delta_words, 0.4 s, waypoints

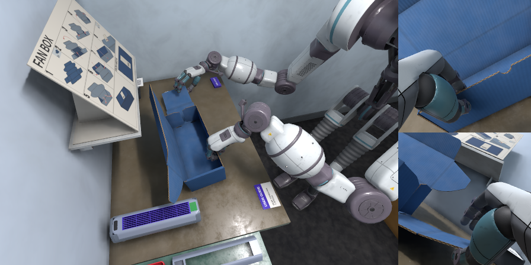R -110 766 893, -55 71 -44, -55 -71 -44, 50, tips 22 23 154, 30 93 155, 6 94 155. L 59 734 463, -2 100 9, 95 -1 32, 0, tips 21 -54 151, 28 -71 154, 5 -72 154. Base. Camera 846, -2 79 61, 100 3 0

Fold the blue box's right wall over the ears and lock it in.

R right 5 up 60 near 30 ccw 14t499500499m500500500 L right 25 down 34 away 7 tipnear 4 tipleft 13t505471486i501520492m501511494 B500500500
